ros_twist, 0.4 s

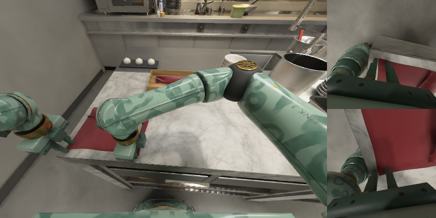R 303 100 13, 0 1 -100, 99 -11 0, 22. L 323 357 13, 2 0 -100, 100 -10 2, 22. Base. Head 0 49. Camera 153 0 417, 66 0 -75, 0 -100 0

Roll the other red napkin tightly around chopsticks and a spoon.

right_twist: {linear: {x: 0.010, y: 0.001, z: 0.000}, angular: {x: 0.00, y: 0.00, z: 0.00}}
right_gripper: {position: 0.015}
left_twist: {linear: {x: 0.010, y: -0.002, z: -0.002}, angular: {x: 0.00, y: 0.00, z: 0.00}}
left_gripper: {position: 0.015}
cmd_vel: {linear: {x: 0.000, y: 0.000}, angular: {z: 0.000}}
head: {pan: 0.00, tilt: 0.00}
